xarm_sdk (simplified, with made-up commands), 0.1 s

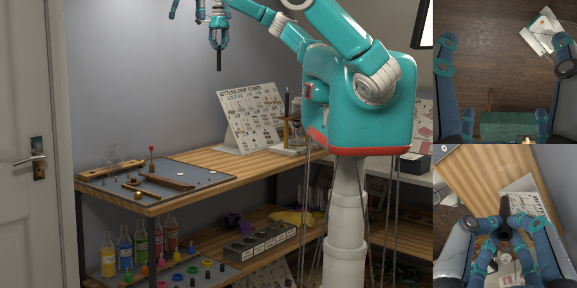R 364 -615 1321, 0 0 -100, -56 -83 0, 12, tips 0 -13 123, 13 0 123, 0 12 123, -12 0 123. L 504 237 1466, 0 0 -100, 0 -100 0, 126, tips 0 73 123, 73 0 123, 0 -73 123, -73 0 123. Base. Camera 619 1743 1493, -10 -97 -24, -99 10 0
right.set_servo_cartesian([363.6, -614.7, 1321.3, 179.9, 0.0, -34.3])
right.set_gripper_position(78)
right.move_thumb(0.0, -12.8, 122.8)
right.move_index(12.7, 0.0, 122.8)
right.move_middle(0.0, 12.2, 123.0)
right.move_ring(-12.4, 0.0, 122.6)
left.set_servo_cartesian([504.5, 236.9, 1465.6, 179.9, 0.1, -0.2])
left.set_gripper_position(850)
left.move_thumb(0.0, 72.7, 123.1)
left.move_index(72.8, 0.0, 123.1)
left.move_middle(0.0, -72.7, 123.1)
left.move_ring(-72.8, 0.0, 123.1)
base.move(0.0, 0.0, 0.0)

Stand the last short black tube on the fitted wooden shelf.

right.set_servo_cartesian([363.3, -613.7, 1322.0, 179.9, 0.0, -34.2])
right.set_gripper_position(0)
right.move_thumb(0.0, -0.1, 116.3)
right.move_index(-5.0, 0.0, 113.2)
right.move_middle(0.0, -5.3, 113.0)
right.move_ring(3.8, 0.0, 113.3)
left.set_servo_cartesian([504.3, 237.3, 1465.8, 179.9, 0.0, -0.3])
left.move_middle(0.0, -72.8, 123.1)
base.move(-17.9, 5.1, -6.4)
